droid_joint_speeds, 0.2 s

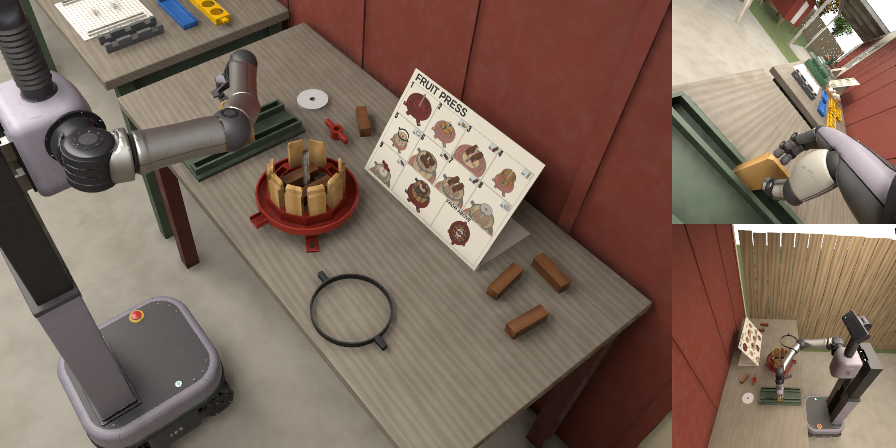R joints 81 13 86 72 -74 -51 -39, 503 138 109, 0 0 -100, 1 100 0, 27, tips 12 19 105, 20 59 106, 5 59 105, -8 34 56. Torso joints 824. Base. Camera -82 -1151 1245, 38 52 -77, 81 -59 0

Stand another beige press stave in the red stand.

[-0.01, 0.00, -0.02, -0.01, 0.00, 0.02, -0.02, 0.66, 0.000, 0.000, 0.000, 0.000, 0.000, 0.000, 0.000, 0.000, 0.000, 0.000, 0.000, 0.000, 0.000, 0.000, 0.000, 0.00]
